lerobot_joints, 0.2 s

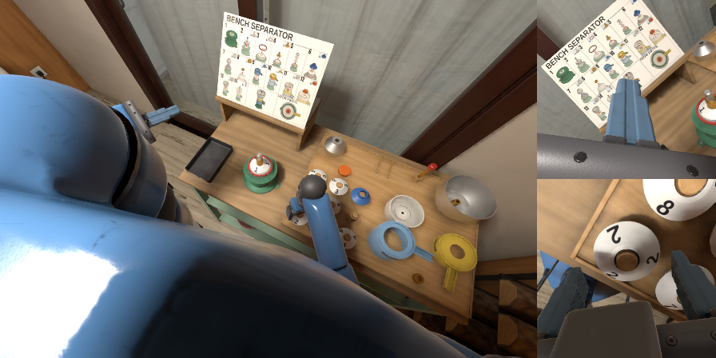R joints -41 3 103 0 -106 -3, 359 28 79, -1 0 -100, 70 -72 -1, 86. L joints 82 5 142 93 -107 103, 323 410 453, 92 -33 -21, -39 -63 -67, 0. Torso joints 687. Base. Camera 86 28 852, 40 20 -90, 45 -89 0
{"right_j1.pos": -41.0, "right_j2.pos": 3.0, "right_j3.pos": 102.9, "right_j4.pos": 0.3, "right_j5.pos": -106.1, "right_j6.pos": -3.3, "right_grip.pos": 92, "left_j1.pos": 82.0, "left_j2.pos": 5.2, "left_j3.pos": 142.3, "left_j4.pos": 93.3, "left_j5.pos": -106.8, "left_j6.pos": 103.0, "left_grip.pos": 0, "t1.pos": 687.3, "forward.pos": 0.0, "left.pos": 0.0, "turn_left.pos": 0.0}

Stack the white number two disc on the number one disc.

{"right_j1.pos": -41.0, "right_j2.pos": 2.9, "right_j3.pos": 102.7, "right_j4.pos": 0.3, "right_j5.pos": -105.7, "right_j6.pos": -3.3, "right_grip.pos": 92, "left_j1.pos": 82.0, "left_j2.pos": 5.2, "left_j3.pos": 142.3, "left_j4.pos": 93.3, "left_j5.pos": -106.8, "left_j6.pos": 103.0, "left_grip.pos": 0, "t1.pos": 687.3, "forward.pos": 0.0, "left.pos": 0.1, "turn_left.pos": 0.0}
